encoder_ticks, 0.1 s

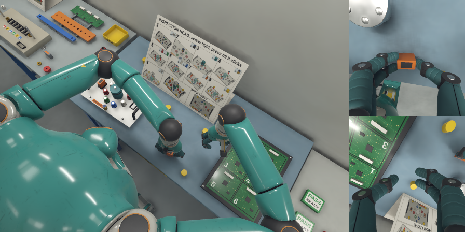R joints 72 72 -57 115 91 -92 -68, 408 -254 122, 0 0 -100, -59 81 -1, 30, tips 0 -24 145, 12 23 147, -12 23 147. L joints 95 11 -84 95 -95 80 23, 301 -124 32, 0 0 -100, 16 -99 0, 27, tips 0 22 145, 12 -22 146, -12 -23 146. Torso joints 486. Base. Camera 99 -273 897, 36 24 -90, 60 -80 2
2870,2869,1395,3356,3084,1000,1276,30,0,-24,145,12,23,147,-12,23,147,3128,2177,1096,3135,967,2958,2307,27,0,22,145,12,-22,146,-12,-23,146,486,0,0,2048

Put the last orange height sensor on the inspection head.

2870,2869,1395,3356,3084,1000,1277,30,0,-24,145,12,23,147,-12,24,147,3128,2178,1096,3135,966,2958,2307,11,0,2,136,12,-8,141,-12,-5,141,486,0,0,2048
